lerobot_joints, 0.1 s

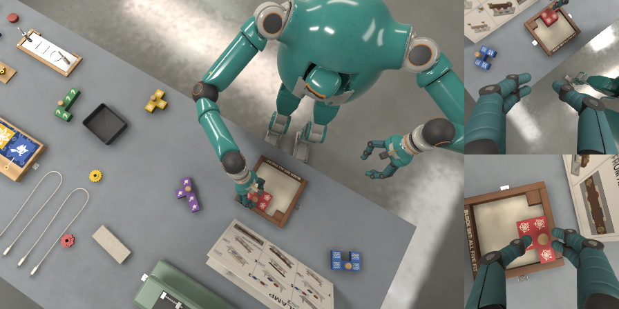R joints 57 42 -30 90 -111 82 -113, 559 -134 79, 22 41 -88, 90 -44 2, 30, tips 0 -24 145, 12 23 146, -12 23 146. L joints 67 66 -19 125 -83 99 -75, 399 172 280, 23 -35 -91, -83 -55 1, 34, tips 0 26 146, 12 -25 147, -12 -25 147. Torso joints 473. Base. Camera 758 -167 1283, -26 -7 -96, -27 96 0
{"right_j1.pos": 56.9, "right_j2.pos": 42.2, "right_j3.pos": -30.5, "right_j4.pos": 90.3, "right_j5.pos": -110.7, "right_j6.pos": 82.0, "right_j7.pos": -112.7, "right_grip.pos": 24, "right_thumb_x.pos": 0.0, "right_thumb_y.pos": -24.1, "right_thumb_z.pos": 145.3, "right_index_x.pos": 11.5, "right_index_y.pos": 23.4, "right_index_z.pos": 146.4, "right_middle_x.pos": -11.5, "right_middle_y.pos": 23.0, "right_middle_z.pos": 146.3, "left_j1.pos": 66.9, "left_j2.pos": 65.8, "left_j3.pos": -18.6, "left_j4.pos": 124.9, "left_j5.pos": -82.8, "left_j6.pos": 98.8, "left_j7.pos": -75.5, "left_grip.pos": 27, "left_thumb_x.pos": 0.0, "left_thumb_y.pos": 26.0, "left_thumb_z.pos": 145.8, "left_index_x.pos": 11.5, "left_index_y.pos": -24.7, "left_index_z.pos": 146.9, "left_middle_x.pos": -11.5, "left_middle_y.pos": -24.7, "left_middle_z.pos": 146.9, "t1.pos": 472.7, "forward.pos": 0.0, "left.pos": 0.0, "turn_left.pos": 0.0}

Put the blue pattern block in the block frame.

{"right_j1.pos": 59.0, "right_j2.pos": 42.8, "right_j3.pos": -28.8, "right_j4.pos": 91.4, "right_j5.pos": -109.5, "right_j6.pos": 85.2, "right_j7.pos": -111.3, "right_grip.pos": 24, "right_thumb_x.pos": 0.0, "right_thumb_y.pos": -24.2, "right_thumb_z.pos": 145.3, "right_index_x.pos": 11.5, "right_index_y.pos": 23.1, "right_index_z.pos": 146.4, "right_middle_x.pos": -11.5, "right_middle_y.pos": 23.1, "right_middle_z.pos": 146.3, "left_j1.pos": 67.1, "left_j2.pos": 65.8, "left_j3.pos": -18.5, "left_j4.pos": 125.0, "left_j5.pos": -82.7, "left_j6.pos": 98.8, "left_j7.pos": -75.4, "left_grip.pos": 27, "left_thumb_x.pos": 0.0, "left_thumb_y.pos": 26.5, "left_thumb_z.pos": 146.1, "left_index_x.pos": 11.5, "left_index_y.pos": -25.0, "left_index_z.pos": 146.9, "left_middle_x.pos": -11.5, "left_middle_y.pos": -25.0, "left_middle_z.pos": 146.9, "t1.pos": 472.0, "forward.pos": 0.0, "left.pos": 0.0, "turn_left.pos": 0.0}
